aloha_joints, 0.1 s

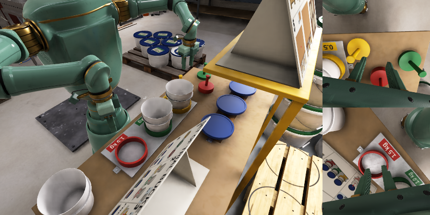R joints 107 47 -106 115 114 -96 36, 460 -218 976, 10 -6 -99, -86 50 -12, 26. L joints 101 68 -104 111 117 -96 58, 436 345 947, 0 0 -100, 25 97 0, 46. Torso joints 326. Base. Camera 856 -422 1432, -46 57 -68, 80 60 -4
[1.763, 1.180, -1.812, 1.943, 2.034, -1.674, 1.017, 0.42, 1.861, 0.829, -1.842, 1.999, 1.993, -1.676, 0.636, 0.23, 0.326, 0.000, 0.000, 0.000]

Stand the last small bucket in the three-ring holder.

[1.764, 1.180, -1.812, 1.944, 2.033, -1.675, 1.019, 0.42, 1.870, 0.955, -1.863, 1.980, 1.989, -1.691, 0.655, 0.23, 0.326, 0.000, 0.000, 0.000]
